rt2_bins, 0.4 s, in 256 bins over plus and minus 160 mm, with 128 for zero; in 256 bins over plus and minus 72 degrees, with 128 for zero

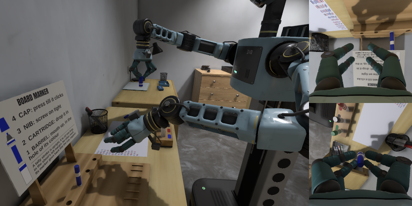R 568 -42 265, 0 0 -100, 91 41 0, 16, tips 19 -16 109, 19 16 109, -19 14 130, -19 -14 129. L 621 280 119, 82 -10 -57, 13 99 1, 30, tips 19 23 131, 19 -23 131, -19 -23 131, -19 22 130. Base. Camera 490 722 415, 1 -94 -34, -100 -3 4

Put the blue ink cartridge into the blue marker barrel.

0 128 128 128 128 128 128 218 128 128 128 128 128 128 128 128 128 128 128 128 143 181 116 126 123 137 186 128 128 128 128 128 128 128 128 128 128 128 128 128 128 128
